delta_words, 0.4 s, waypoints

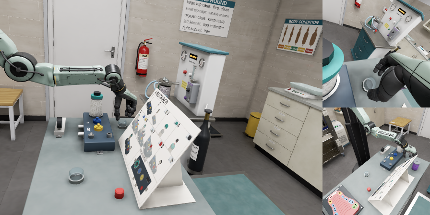R -131 456 1092, -1 100 0, 55 1 84, 57, tips 19 18 149, 31 94 150, 8 94 150, -13 48 80. Base. Camera 524, 5 33 94, 99 -15 0

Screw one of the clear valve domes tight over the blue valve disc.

R right 1 down 38 away 1 tipaway 0 close 1t500501500i500500500m500500500r500500500 B500500500
